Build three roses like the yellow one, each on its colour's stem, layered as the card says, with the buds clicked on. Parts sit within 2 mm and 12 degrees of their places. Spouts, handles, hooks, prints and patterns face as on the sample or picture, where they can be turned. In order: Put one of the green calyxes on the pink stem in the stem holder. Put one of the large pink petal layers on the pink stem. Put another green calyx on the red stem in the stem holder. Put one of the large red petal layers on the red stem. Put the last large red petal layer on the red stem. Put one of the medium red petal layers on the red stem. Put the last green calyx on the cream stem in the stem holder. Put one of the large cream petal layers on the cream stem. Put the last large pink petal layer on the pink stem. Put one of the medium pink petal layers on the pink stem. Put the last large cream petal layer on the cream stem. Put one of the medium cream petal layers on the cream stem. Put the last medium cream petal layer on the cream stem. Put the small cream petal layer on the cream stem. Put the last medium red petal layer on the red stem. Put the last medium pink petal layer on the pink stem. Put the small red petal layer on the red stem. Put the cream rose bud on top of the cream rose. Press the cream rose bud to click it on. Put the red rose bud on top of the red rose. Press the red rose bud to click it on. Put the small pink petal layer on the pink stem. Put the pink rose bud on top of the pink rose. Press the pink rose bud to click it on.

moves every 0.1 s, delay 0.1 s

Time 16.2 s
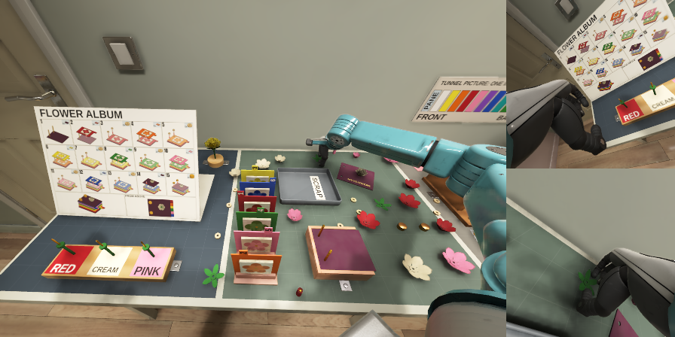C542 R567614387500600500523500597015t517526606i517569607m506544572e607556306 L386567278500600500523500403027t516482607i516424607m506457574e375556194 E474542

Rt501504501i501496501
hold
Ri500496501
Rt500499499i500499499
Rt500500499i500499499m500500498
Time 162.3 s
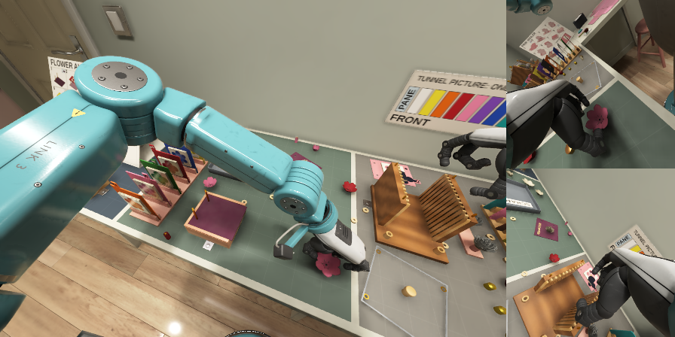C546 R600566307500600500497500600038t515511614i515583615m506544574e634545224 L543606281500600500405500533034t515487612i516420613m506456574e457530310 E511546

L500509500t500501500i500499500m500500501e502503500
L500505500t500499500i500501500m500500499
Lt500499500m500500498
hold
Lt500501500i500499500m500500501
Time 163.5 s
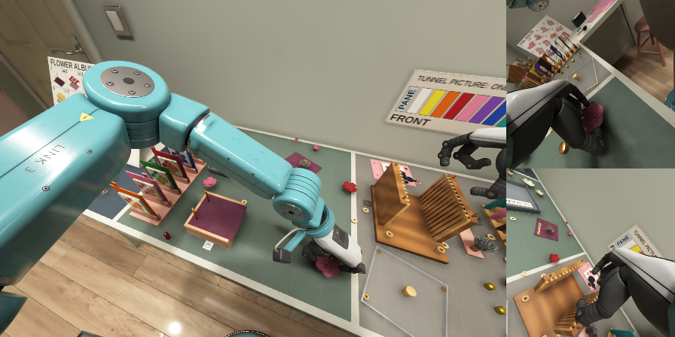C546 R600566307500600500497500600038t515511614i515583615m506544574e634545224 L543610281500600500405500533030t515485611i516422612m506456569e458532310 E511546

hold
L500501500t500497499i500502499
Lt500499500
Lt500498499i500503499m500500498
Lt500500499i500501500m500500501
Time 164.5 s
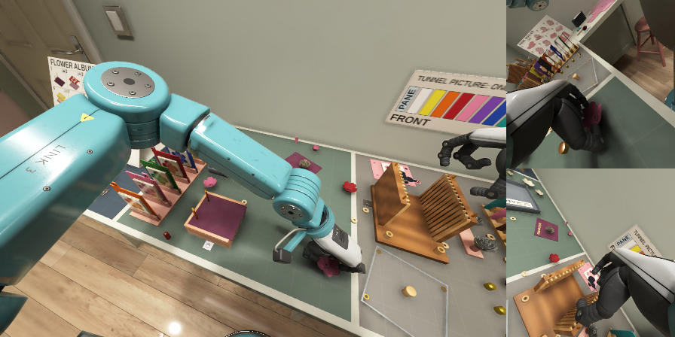C546 R600566307500600500497500600038t515511614i515583615m506544574e634545224 L543610281500600500405500533023t516480606i517427607m506456571e458532310 E511546

hold
Lt501499500i500501500
L500499500t501498500i500502500m500500499
L500496500
L500492500
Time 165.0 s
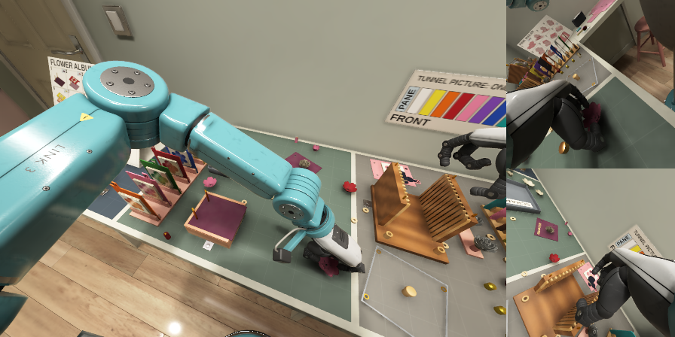C546 R600566307500600500497500600038t515511614i515583615m506544574e634545224 L543609281500600500405500533021t516479606i517428607m506456569e458532310 E511546

L500488500m500500501
L500487500i500499500m500500502
L500487500
L500490500t500501500m500500502
L500495500m500500502
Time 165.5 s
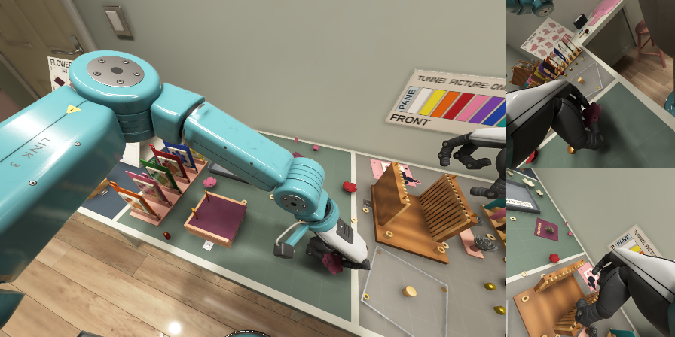C546 R600566307500600500497500600038t515511614i515583615m506544574e634545224 L543603281500600500405500533020t517477606i517428607m506456570e457529310 E511546

hold
hold
L492495505m500500501
L482490510
L469484515e463491503
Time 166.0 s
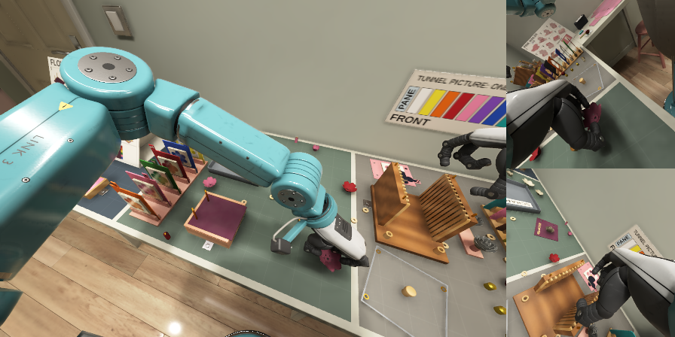C546 R600566307500600500497500600038t515511614i515583615m506544574e634545224 L540601282500600500405500533021t517478606i517428607m506456572e455528310 E511546

L459480519e452489501
L455478522e446491498
L454478522e445497495
L454478521m500500501e445500491
L453479521e448500487
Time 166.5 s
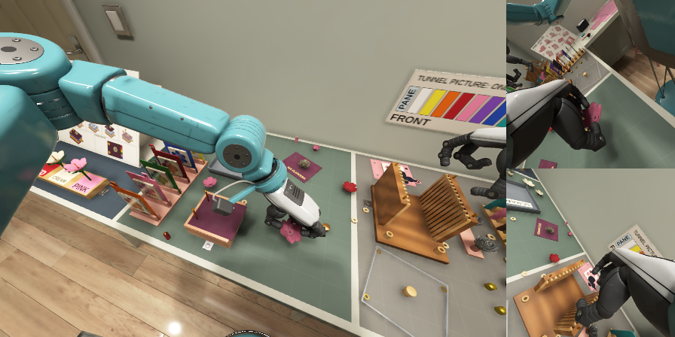C546 R600566306500600500497500600038t515511614i515583615m506544574e634545224 L516589294500600501405500532021t517478606i517428607m506457573e424524309 E511546

L453479521e449499483
L453480521
L453479521
L452480520
L451480520500497501500e462500474
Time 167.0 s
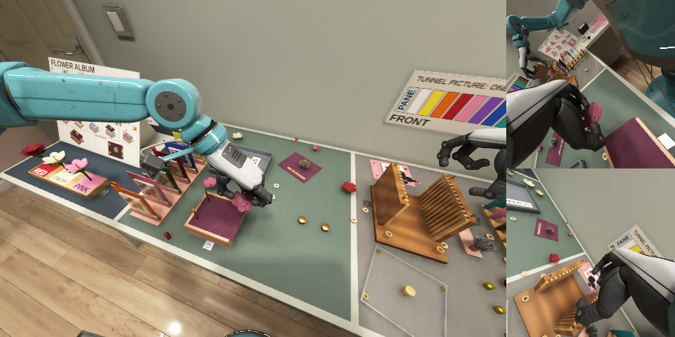C546 R600567307500600500497500600038t515511614i515583615m506544574e634545224 L494580304501600501405500532021t517478606i517428607m506456573e404525301 E511546

L452481519500494501500
L458483516499489500500
L464486514499484500500
L470488512500481501500
L474490510500481501500
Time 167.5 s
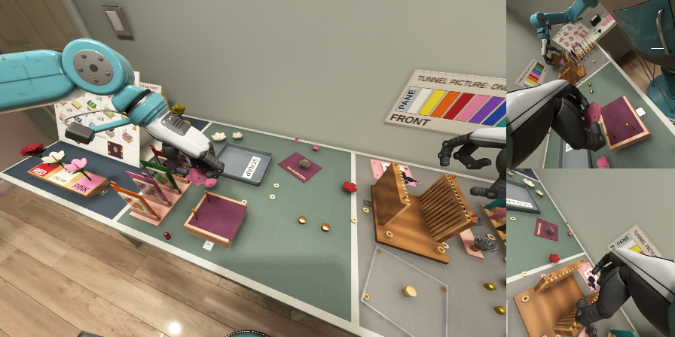C546 R600566307500600500497500600038t515511614i515583615m506544574e634545224 L471570312501600500401501514021t517478606i517428607m506456573e386527287 E511546

L476491509500481501500
L476492508500481501500
L476491508500481500500
L476491508500481500500
L476492509500481500500
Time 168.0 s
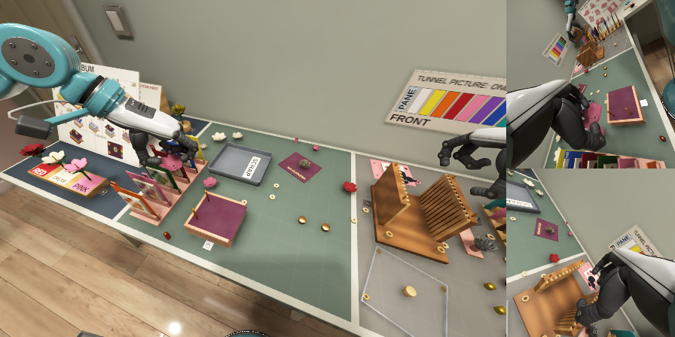C546 R600566307500600500497500600038t515511614i515583615m506544574e634545224 L458565317500600500402500479021t517478606i517428607m506456573e377529275 E511546

L476493508500482501500
L476494508500482501500
L476496508500481500500
L475498508500481500500
L475500508500481500500
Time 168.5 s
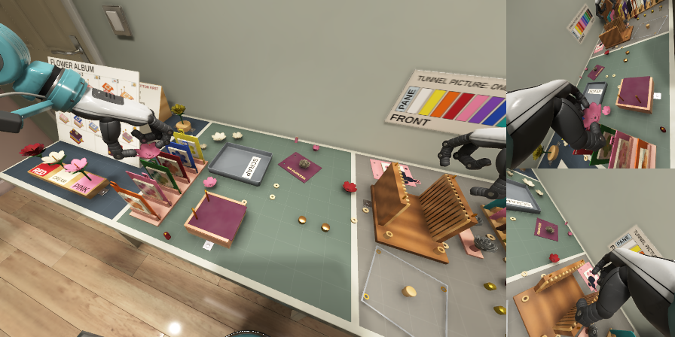C546 R600566307500600500497500600038t515511614i515583615m506544574e634545224 L445562321500600500415500447021t517478606i517428607m506456573e372532266 E511546

L476501507500481500500
L476501507500481500500
L476501507500482501500
L475502508500482501500
L475503507500481500500
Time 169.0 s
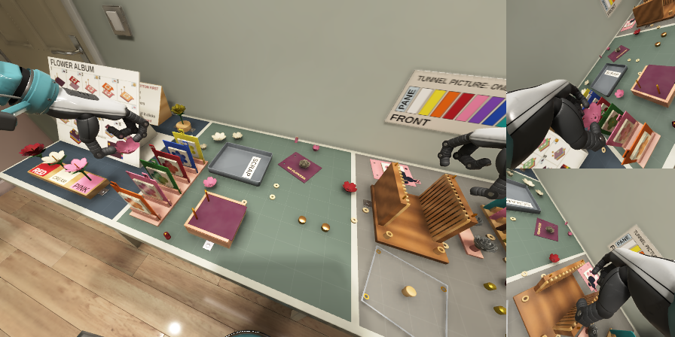C546 R600566307500600500497500600038t515511614i515583615m506544574e634545224 L432563325500600500438500421021t517478606i517428607m506456573e369536258 E511546

L475504507500481500500
L476505507500481500500
L476506507500481501500
L475506506500481501500
L475506506501481500500
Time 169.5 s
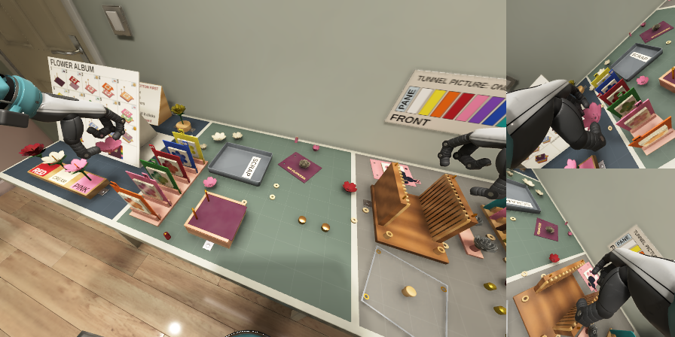C546 R600566307500600500497500600038t515511614i515583615m506544574e634545224 L418566329500600500473500404021t517478606i517428607m506456573e367539252 E511546

Re500500499 L475506507501481500500e499507495
L476506507500482501500
L476506506500482500500
L475507506500481500500
L475506506500481500500
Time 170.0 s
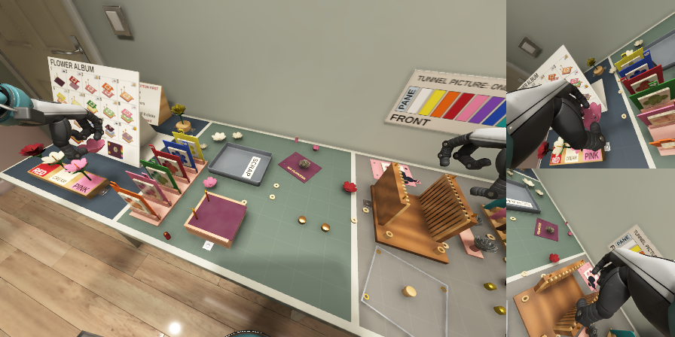C546 R600566307500600500497500600038t515511614i515583615m506544574e634545224 L406569332501600500504500400021t517478606i517428607m506456573e367541250 E511546

L475506506500481501500
L475506506500481501500
L475507506500481500500
L475507506500482500500
L475507505500482501500
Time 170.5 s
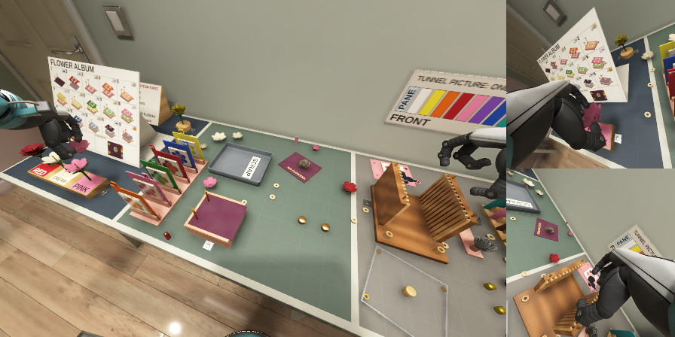C546 R600566307500600500497500600038t515511614i515583615m506544574e634545224 L392572336501600500538500408021t517478606i517428607m506456573e367541250 E511546

L475507505500481501500
L476508505500481500500
L479509505500484500500
L482508504500487500500
L487507503500490501500
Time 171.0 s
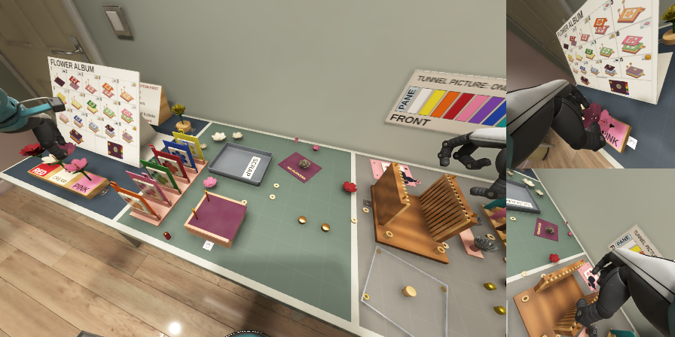C546 R600566307500600500497500600038t515511614i515583615m506544574e634545224 L380576338501600500565499424021t517478606i517428607m506456573e367540252 E511546

L491505502500494501500
L496503501500497500500
hold
hold
hold
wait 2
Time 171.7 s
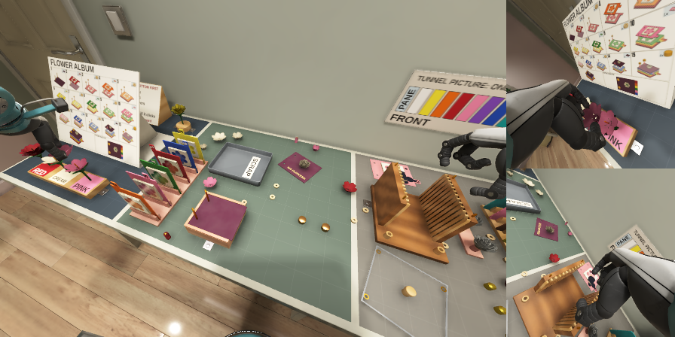C546 R600566307500600500497500600038t515511614i515583615m506544574e634545224 L377578339500600500571500430021t517478606i517428607m506456573e368540253 E511546

hold
L500508500501500500500
L501515500502500499500
L501517499503500498500
L500514500503500498500
L499510500
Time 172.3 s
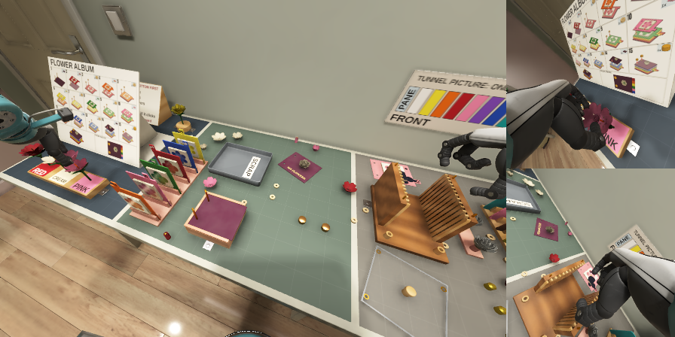C546 R600566307500600500497500600038t515511614i515583615m506544574e634545224 L377584339502600503571501430021t517478606i517428607m506456573e367541252 E511546

L498506500
L499505500
L500505500
L501506500
L500507500
